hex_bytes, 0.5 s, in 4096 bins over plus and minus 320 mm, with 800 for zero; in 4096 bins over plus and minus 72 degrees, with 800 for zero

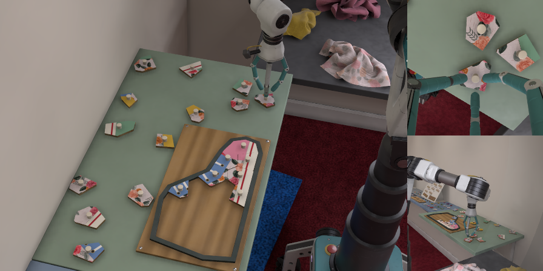R 211 1368 1471, 0 100 -1, 17 1 99, 28, tips 0 -21 200, 18 10 200, -18 10 200. Base. Camera 1420, 0 73 68, 100 -1 0

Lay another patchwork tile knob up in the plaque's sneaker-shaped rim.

7FA80283C800800800D6F800800800800800800800800800800800800
